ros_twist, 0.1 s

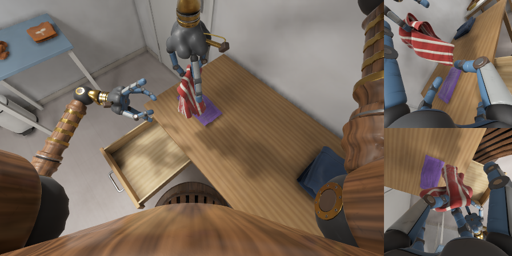R 538 11 1158, 0 -1 -100, -27 96 -1, 0, tips 0 -9 179, 116 0 177, 1 10 180, -116 0 177. L 516 183 993, -7 -99 -14, -100 7 0, 49, tips 0 34 179, 146 0 158, 0 -34 179, -146 0 157. Base. Head 0 63. Camera 99 2 1592, 45 0 -89, 0 -100 0

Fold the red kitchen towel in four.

right_twist: {linear: {x: -0.004, y: -0.003, z: 0.001}, angular: {x: 0.04, y: 0.01, z: 0.09}}
right_gripper: {position: 0.000}
right_thumb: {thumb_x: 0.000, thumb_y: 0.000, thumb_z: 0.000}
right_index: {index_x: 0.000, index_y: 0.000, index_z: 0.000}
right_middle: {middle_x: 0.000, middle_y: 0.000, middle_z: 0.000}
right_ring: {ring_x: 0.000, ring_y: 0.000, ring_z: 0.000}
left_twist: {linear: {x: 0.001, y: 0.005, z: 0.006}, angular: {x: 0.00, y: 0.00, z: 0.00}}
left_gripper: {position: 0.049}
left_thumb: {thumb_x: 0.000, thumb_y: 0.000, thumb_z: 0.000}
left_index: {index_x: 0.000, index_y: 0.000, index_z: 0.000}
left_middle: {middle_x: 0.000, middle_y: 0.000, middle_z: 0.000}
left_ring: {ring_x: 0.000, ring_y: 0.000, ring_z: 0.000}
cmd_vel: {linear: {x: 0.000, y: 0.000}, angular: {z: 0.00}}
head: {pan: 0.00, tilt: 0.00}
